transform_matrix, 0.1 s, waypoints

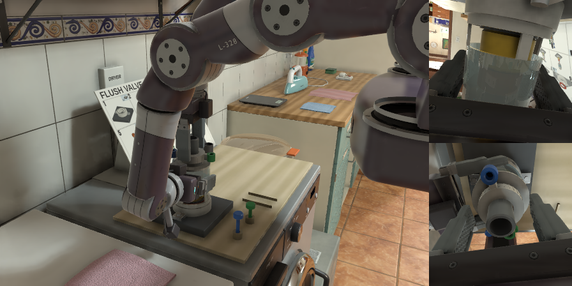R 491 -11 1031, -1 -1 -100, 15 -99 0, 75. L 491 -16 956, 13 -96 -25, 99 13 0, 85. Base. Camera 86 666 1339, 43 -83 -35, -89 -46 2
right matrix: 0.988 0.154 -0.012 0.491 0.154 -0.988 -0.006 -0.011 -0.013 0.005 -1.000 1.031; gripper: 0.075
left matrix: -0.037 0.991 0.128 0.491 0.247 0.133 -0.960 -0.016 -0.968 -0.004 -0.250 0.956; gripper: 0.085
base: 0.000 0.000 0.000

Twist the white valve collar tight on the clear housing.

right matrix: 0.989 0.147 -0.011 0.491 0.147 -0.989 -0.005 -0.011 -0.011 0.004 -1.000 1.022
left matrix: -0.041 0.991 0.130 0.491 0.254 0.136 -0.958 -0.016 -0.966 -0.006 -0.257 0.954; gripper: 0.075
